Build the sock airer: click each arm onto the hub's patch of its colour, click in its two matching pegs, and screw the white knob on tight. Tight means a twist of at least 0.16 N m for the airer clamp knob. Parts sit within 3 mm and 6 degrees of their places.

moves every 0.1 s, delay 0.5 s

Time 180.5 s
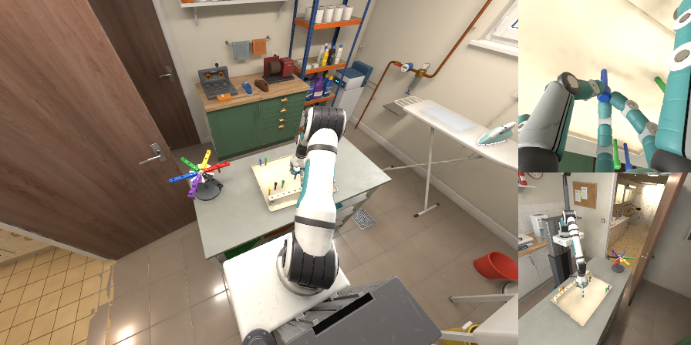C551 R559711421500600500401500513011t500486644i603467638m508511645r493511645l396466637e545575351

R442471488499513501500i496501502
R442471488500513501500
R442472489500514501500
R441474488500514501500i498501501
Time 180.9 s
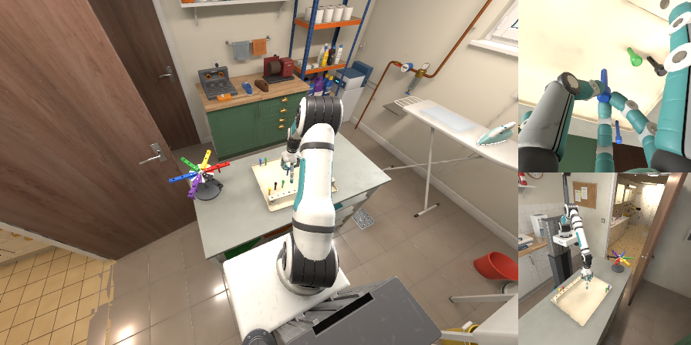C551 R541698418500600501404500527011t500486644i598469641m508511645r492511645l400468640e536564344

R440476489500514500500
R439479488499514500500
R439481488499514501500
R439483488500514501500
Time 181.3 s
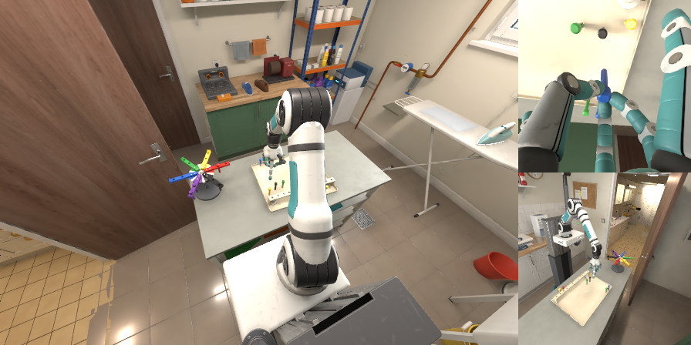C551 R516685413501600501411500546011t500486644i592470644m508511645r492511645l400468640e524555336

R439485488500515501500
R438487488500515501500
R438489488500515501500
R437491488500515501500
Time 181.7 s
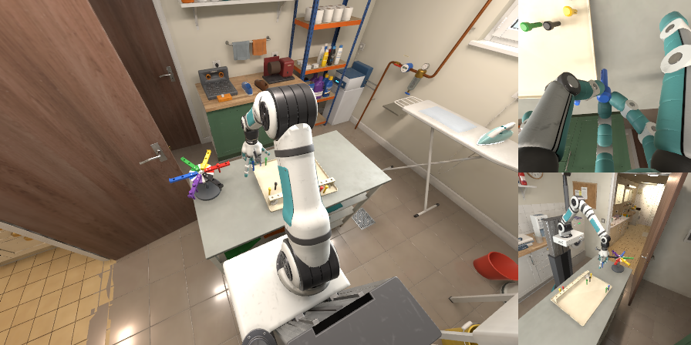C551 R489675409501600500423501564011t500486644i591471645m508511645r492511645l400468640e514552330

R437493488500515501500
R437494488500514501500
R438495488500514501500
R438497488500515500500
